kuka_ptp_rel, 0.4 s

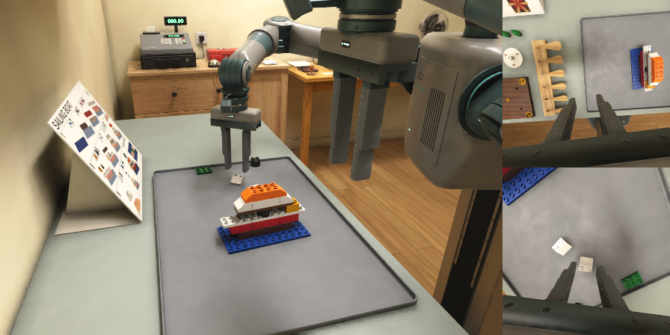R joints 100 34 -105 110 -85 79 4, 562 -139 859, 0 0 -100, 94 -33 0, 43. L joints 132 69 -96 130 124 -105 87, 373 350 1093, 0 0 -100, 37 -93 0, 43. Torso joints 608. Camera 487 804 1295, 3 -91 -42, -100 -4 0

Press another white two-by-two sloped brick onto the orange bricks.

R: PTP_REL {A1 -1.85, A2 -0.42, A3 -2.31, A4 0.03, A5 -2.78, A6 -2.78, A7 0.74}
L: PTP_REL {A1 0.17, A2 -0.07, A3 0.09, A4 -0.19, A5 0.20, A6 -0.18, A7 -0.02}
SET_torso({t1 -1.9})
